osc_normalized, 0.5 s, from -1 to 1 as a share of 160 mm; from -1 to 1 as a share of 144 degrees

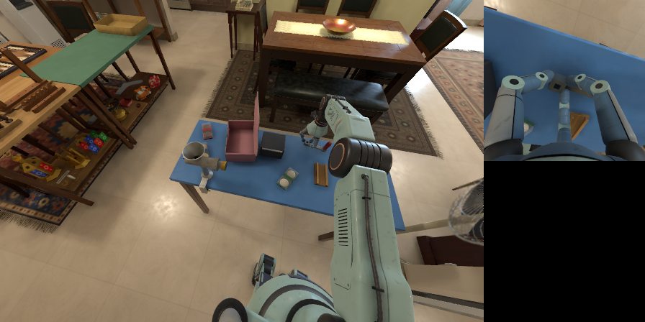R 675 132 819, 2 1 -100, -5 -100 -1, 21, tips 0 -26 145, 8 7 145, -17 10 144. Base. Camera 35 238 1509, 47 22 -85, 41 -91 0

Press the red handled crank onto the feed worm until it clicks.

[-0.271, 0.113, 0.648, -0.013, -0.098, 0.245, 0.91, 0.000, 0.042, -0.035, -0.041, -0.025, -0.062, 0.052, -0.028, -0.055, 0.000, 0.000, 0.000]
